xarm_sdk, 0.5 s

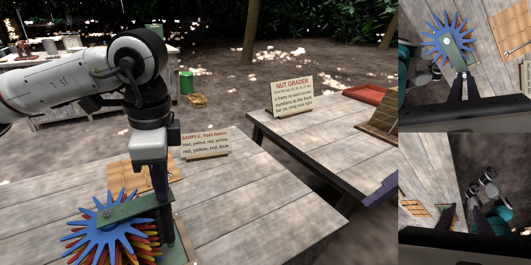R 415 -191 263, -25 43 -87, -86 -51 0, 50. L 360 190 226, 0 0 -100, 89 46 0, 12. Base. Camera 153 31 534, 78 29 -55, 35 -94 0
right.set_servo_cartesian([414.5, -190.5, 263.1, -180.0, 29.8, -59.0])
right.set_gripper_position(333)
left.set_servo_cartesian([360.3, 190.4, 226.0, 179.9, 0.1, 117.4])
left.set_gripper_position(80)
base.move(0.0, 0.0, 0.0)

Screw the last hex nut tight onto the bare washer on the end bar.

left.set_servo_cartesian([360.4, 190.5, 226.1, 179.9, 0.1, 116.5])
left.set_gripper_position(180)
